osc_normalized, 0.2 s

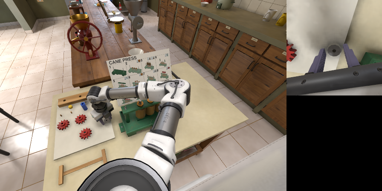R 674 33 31, 0 0 -100, 43 -90 0, 44. Base. Head -22 49. Camera 243 -29 680, 61 -25 -75, -37 -93 0

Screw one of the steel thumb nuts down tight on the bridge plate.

[0.002, -0.002, -0.022, 0.000, 0.000, 0.000, 0.21, 0.000, 0.000, 0.000, 0.000, 0.000]
